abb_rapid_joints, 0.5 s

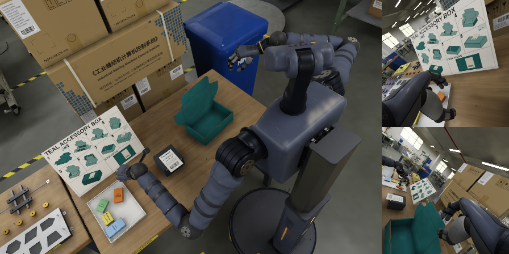R joints 56 71 -48 128 91 -37 -3, 469 -141 1181, 29 41 -87, 50 71 50, 25, tips 15 27 124, 24 67 125, 6 67 125, -10 40 66, -22 39 60. L joints -6 42 15 100 27 -61 32, 496 524 911, 16 -3 -99, -84 -53 -12, 58, tips 15 -10 124, 24 -83 125, 6 -84 125, -10 -40 66, -22 -39 59. Torso joints 780. Base. Camera -263 525 2047, 55 -28 -79, -60 -79 -14
T_ROB_R: MoveAbsJ [55.8,71.1,-47.6,128.5,90.8,-37.1,-3.2], vmax, fine, tool0;
T_ROB_R: g_MoveTo 25.5;
T_ROB_R: Set_thumb [15.0,26.5,124.2];
T_ROB_R: Set_index [24.2,67.0,125.3];
T_ROB_R: Set_middle [6.2,67.0,125.5];
T_ROB_R: Set_ring [-10.0,40.0,65.9];
T_ROB_R: Set_little [-21.6,38.9,59.7];
T_ROB_L: MoveAbsJ [-5.6,41.9,15.5,100.2,26.8,-60.9,32.3], vmax, fine, tool0;
T_ROB_L: g_MoveTo 58.3;
T_ROB_L: Set_thumb [15.0,-10.0,124.5];
T_ROB_L: Set_index [23.7,-82.9,125.0];
T_ROB_L: Set_middle [6.3,-83.7,125.5];
T_ROB_L: Set_ring [-9.8,-40.2,66.1];
T_ROB_L: Set_little [-21.6,-38.7,59.4];
Set_torso [779.9];
Set_base [0.0,0.0,0.0];

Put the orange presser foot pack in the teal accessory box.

T_ROB_R: MoveAbsJ [55.8,71.1,-47.6,128.4,90.8,-37.1,-3.3], vmax, fine, tool0;
T_ROB_R: g_MoveTo 25.6;
T_ROB_R: Set_thumb [14.7,26.1,124.9];
T_ROB_R: Set_little [-21.4,38.9,59.7];
T_ROB_L: MoveAbsJ [6.8,39.9,12.0,85.0,13.9,-69.2,42.7], vmax, fine, tool0;
T_ROB_L: g_MoveTo 58.5;
T_ROB_L: Set_thumb [15.1,-10.2,124.4];
T_ROB_L: Set_middle [6.3,-83.7,125.4];
T_ROB_L: Set_ring [-9.9,-40.2,66.1];
T_ROB_L: Set_little [-21.4,-38.7,59.5];
